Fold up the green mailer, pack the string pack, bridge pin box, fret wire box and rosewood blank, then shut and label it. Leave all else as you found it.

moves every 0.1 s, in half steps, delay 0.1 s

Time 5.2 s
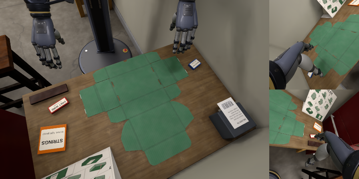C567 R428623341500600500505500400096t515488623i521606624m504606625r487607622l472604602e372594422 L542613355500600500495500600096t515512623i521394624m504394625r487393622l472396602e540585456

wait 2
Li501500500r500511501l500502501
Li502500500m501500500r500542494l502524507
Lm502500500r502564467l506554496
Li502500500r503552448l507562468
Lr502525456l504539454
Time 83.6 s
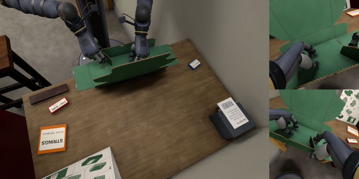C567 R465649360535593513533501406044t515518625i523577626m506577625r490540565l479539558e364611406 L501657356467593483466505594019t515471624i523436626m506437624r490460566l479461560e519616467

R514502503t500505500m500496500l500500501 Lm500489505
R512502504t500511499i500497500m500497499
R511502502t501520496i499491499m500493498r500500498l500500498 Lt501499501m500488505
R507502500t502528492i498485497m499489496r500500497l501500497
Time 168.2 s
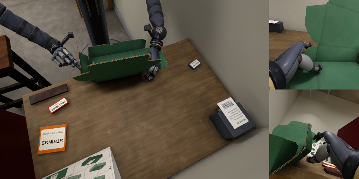C567 R439642339572527436507406467076t515502625i524592625m506592625r490540566l478539559e349595386 L512657341436558450456525586061t524488624i524412625m507412625r490459566l479461560e520616461

Lt481522497
Lt480518496
Lt479514495
Lt479513495
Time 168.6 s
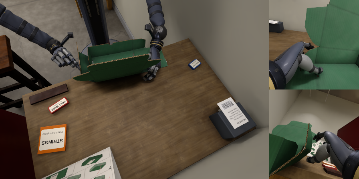C567 R438642338572527436506406467076t515502625i524592625m506592625r490540566l478539559e349595386 L512656340435557450455524586072t520499624i524412625m507412625r490459566l479461559e521615460

L497514507t478512495
R501500497 L497524509501500494500
R501500494499500498500 L492532513t478511494
L490532514501500494500t477510494
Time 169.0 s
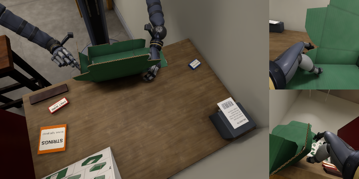C567 R438642338572527436506406467076t515502625i524592625m506592625r490540566l478539559e349595386 L512656340436557449454524586072t519499624i524412625m507412625r490459566l479461559e521615460

L490530510t476511494
Lt476511494
Lt476510495
L492526506t476508495
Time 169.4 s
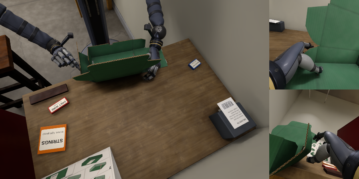C567 R438642338572526436506405468076t515502625i524592625m506592625r490540566l478539559e349596386 L512657341436557450454523586069t522496624i524412625m507412625r490459566l479461559e520616461

Lt480508496
R502502496 Lt477508495
R503504493 Lt477511495
Lt479509496
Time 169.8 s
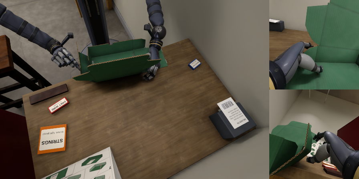C567 R438642338572526436506406468076t515502625i524592625m506592625r490540566l478539559e349596386 L512657341435558450454523586068t523495623i524412625m507412625r490459566l479461559e521616461

Lt481510497
Lt482510497
Lt483511497
R501500502t500501500i500498500m500499500 L492522506502500492500t488502500i499502500m500502500
R498500508501502502500t500505500i500496500m500497500r500500498l501500499 L488522508506500491500t490499501
R497502514501504502500t500500499i500499500m500499500r500500499l501500500 L487520509509500489500t490499501i500504500m500505500
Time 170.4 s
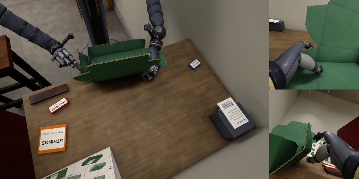C567 R439642338572526436506406468075t515502625i524592625m506592625r490540566l478539559e350596386 L512657341436559450454523586067t525495623i524413625m507412625r490459566l479461559e521615461

R499502516t500505500i500497500m500497500r500500499l500500499 L484518509509500489500t488498501e504498509
R499502516500504500500t500499500i500501500m500499500r500500501l500500501 L486516507508498490500t488499501i500504501r500500499e498500508
R497500517 L485516506506498491500t489497500i500506500m500504499r500500497l500500498
R498500518501504502500m500501500 L486516505507500493500m500504499l501500497
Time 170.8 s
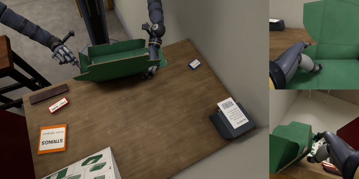C567 R438642342570527434506406467069t515505624i524589625m506589625r490540565l479539559e349596388 L512658343440565454455519587054t527486624i524417625m507417625r490459566l479461559e523615463

R499502516 L488516504507500493500t489499501i500505500m500505500r500500497
R499502516501502502500 L491516501505500494500t490500501i500504500m500504500r500500497l501500498
R500500517500502500500 L492518503505500494500t490499501i500504500m500504500r500500497l500500498
R499502516500504500500 L492518503t491499501i500503500m499504500l500499498
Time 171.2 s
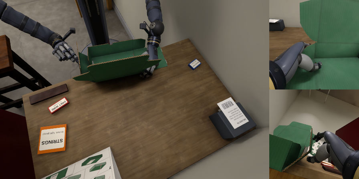C567 R437642346568528432506406467071t515504625i524590625m506590625r490540566l479539560e348596390 L510658344442569457455517588044t525481623i524423625m507421625r490459563l479461556e520616464

R499502516501504502500 L492518503504500495500i500503500m499505500r500499498
R499502513 Lt491499501i500503500l500499499
L493520500t491499500m499506499r499499498l500499499
R502502499 L493520500502502499500t491498500i500502500m499506499
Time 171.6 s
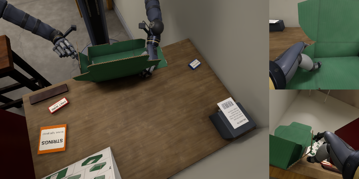C567 R437642350566529431506406466072t515504625i524590625m506590625r490540566l479539560e347597392 L510658345443571459456516588039t525479624i524427625m507422625r490459560l479460554e519616464

L493520500499504498500t491498500
L493518500491506497500
L492516503482508495500t491503501i500497500m500502501r500500504l500501504
L493514505477506494500t493505501i500498500r500501504e520494508
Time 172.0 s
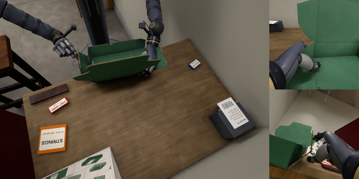C567 R437642350566529431506406466072t515504625i524590625m506590625r490540566l479539560e347597392 L510658345442570458459520589034t524476623i524429625m506427624r490458559l478459554e522615464

L496514505477504494500t492507502l500501503e481506508
L496512505477504494500t490508502r500500502l500500502e450516505
L493510505478504496500t486509502r500500502
L493510505478504496500t484511502
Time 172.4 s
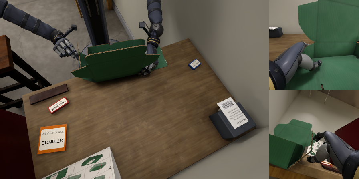C567 R437642350566529431506406466072t515504625i524590625m506590625r490540566l479539560e347597392 L509658345441563449463535586033t527474623i524426625m506427626r490459563l478460557e522615466

L493510505481504496500t484512502r500500502l501500501
L495510503483502497500t483514501
L497512502t481515500r500501501l501501501
Lt480516500
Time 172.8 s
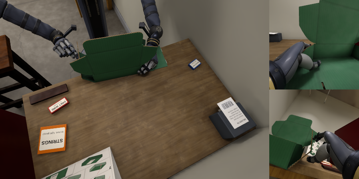C567 R437642350566529431506406466072t515504625i524590625m506590625r490540566l479539560e347597392 L509657346440555442465548581033t524474624i523425625m506427626r490459566l479460559e512617465

Lt479516499i500502500
Lt477517499
Lt476517499i501502500
Lt475518499
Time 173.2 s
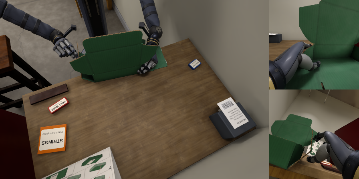C567 R437642350566529431506406466072t515504625i524590625m506590625r490540566l479539560e347597392 L508656346440554441465549580034t521475624i523426625m506427626r490460566l479461560e511618464

Lt475519498i501502500
Lt475519498
R503500498t500501500i500498500m500498500 Lt474520497
R506498498501498504500t500503500i500497500
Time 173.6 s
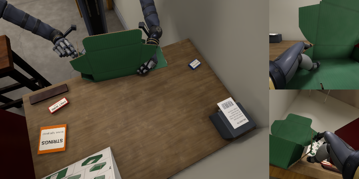C567 R437642350566529431506406466072t515504625i524590625m506590625r490540566l479539560e347597392 L508656346440554441465549580034t519476624i524427626m506427626r490460566l479461560e511618464

R510496500501494509500t500501500 L502522503t473521497
R516496501500492514500t500502500i500498500m500499500 Lt473522496i500501500
R518494502499490520500t500508500i500495500m500496500r500500498l500500498 Lt472522496
R521492502497486524500t500513499i500493500m500493499r500500497l501500497 Lt472523495
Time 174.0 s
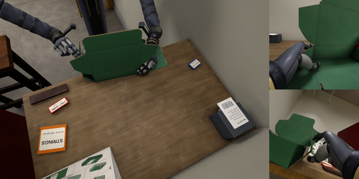C567 R439641351567534434515407467067t515506625i523588625m506588625r490540566l479539559e345595391 L508656346440554441465549580035t519477624i524427626m506427626r490460566l479461560e511618464

R523492501497484527500t500500499i500499500m500499500r500500501l500500501 Lt471523495
R526494502494482531500t500495500r500500502l500500502e485470474 Lt477522497i500502500m500501500
R527494501494480533500t500494500i501502500m500502500r500500502l500500502 Lt492505500i499503499m500503499r500500499l500500499
R530496498497478534500t500497500i501502500m500501500 Lt496501500i499504499r500500497l500500497
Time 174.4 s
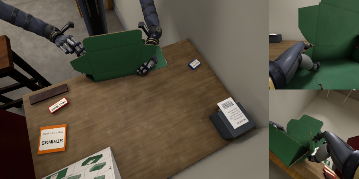C567 R444640352566546440538411474062t515509624i523586625m506586625r490540566l479539560e342590387 L508655345440554441465549580036t518478624i524427626m506427626r490460566l479461560e511618464

R532496497499472537500t500501500i501500500m500499500 Lt497500500
R532498497503468539500 Lm500502500r500500497
R529500497507464541500t500502500i500498500m500498500 Lt492505501m500501500r500500497l501499498
R527504496507464541500 Lt492506501i500503500m500499500r500499498
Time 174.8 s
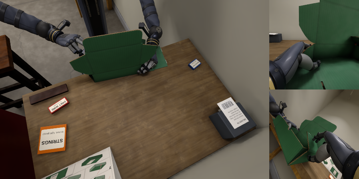C567 R450640352562564454566426485062t515509624i524586625m506585625r490540566l479539560e339582381 L509657346440555441465548580030t524473623i523427625m506430625r490460563l478461557e511618464

R521504495507466539500t500503500i500497500m500498500 Lt492507501
R515506497507470534500t500506500i500497500m500498500r500500499 Li500502500r500499500
R510508493506474530500t500513499i500493500m500495499r500500497l500500498e512480468 Lt491508502r500500501l500500501
R510508493507476527500t501517499i499491500m500493499l501500497e525466444 Lr500500502
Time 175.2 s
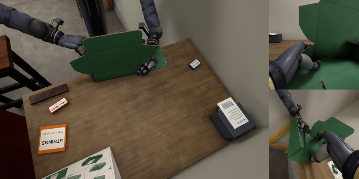C567 R454641352550581471585447500057t515512624i524584625m506583625r490540566l479539560e339577375 L509657346441555441465548580031t524474623i523426625m506429625r490459561l479460555e511618464

R509508492504476524500t500508500i500495500m500497500r500500497e537448426 Ll500501502
R509508492501478523500i500496500m500498501r500500497l501500497 Lr500500502
R508510490501480523500e553432422 Lm500499500
R505512489503480525500t500506499i500496500m500497500r500501498l500501499e555442435 Ll500500501
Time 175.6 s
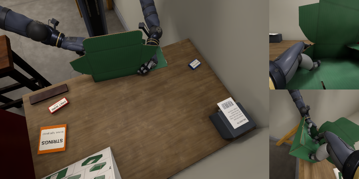C567 R454643351539590481592463515046t515518624i523579625m506578625r490540562l479539556e346566360 L509657346441555441465549580031t524473623i523426626m506429625r490460564l479461557e511617464

R503514491501480523500i500495500m500497499 Lt491509501r500500501
R502514492499484520500t500506499m500497499
R500510493498490511500i500495500m500497500
Ri500495499
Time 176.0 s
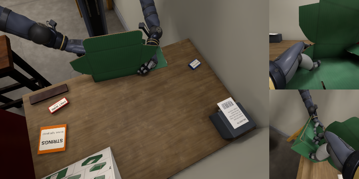C567 R454645350527595485594477527040t516521624i524578625m506575624r490541561l479540555e357555349 L509657346441555441465549580032t524474623i523426626m507428625r490460565l478461558e511618464

Rt499504500i500495499m500498500
Rt499504500m500497500l500500499
Rt499505500i500496500r500501499
Rt500504500r500501498l500501498
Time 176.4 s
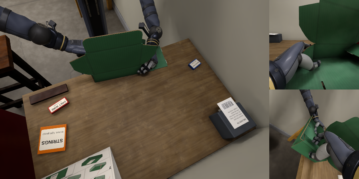C567 R454645350527595485594478527038t516522624i524575625m506574625r490541561l479540555e358554348 L509657346441555441465549580032t524474623i523426626m507428625r490460565l478461558e511618464

Rt500502500
R503504498501500502500t500503500
R502506496500496507500
R501510494498492511500t500505499i499496500m500498499r499500501l500499501
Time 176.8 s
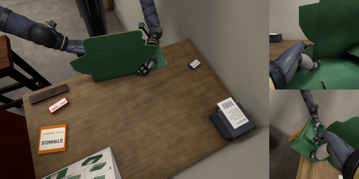C567 R454645350526595485594479528037t516522624i524575625m506573625r490542559l479541553e358554348 L509657346441555441465549580032t524474623i523426626m507428625r490460565l478461558e511618464

R501510494499490513500l500499502
R500510493499492513500t500506499i499495500m500497500r500500502
R498508494500496510500i500495499r500500502
R499508496497498507500l501500501
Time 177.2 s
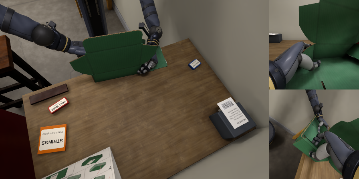C567 R453647349518597486593487534031t516526624i523573626m506570624r490541560l478540555e365548343 L509657346441555441465549580032t524474623i523426626m507428625r490460565l478461558e511618464

R498508497499500506500t499504499i500495499m500498499r500499502
R498508497499500506500l501500501
R498508497m500498500
R496508498498500504500
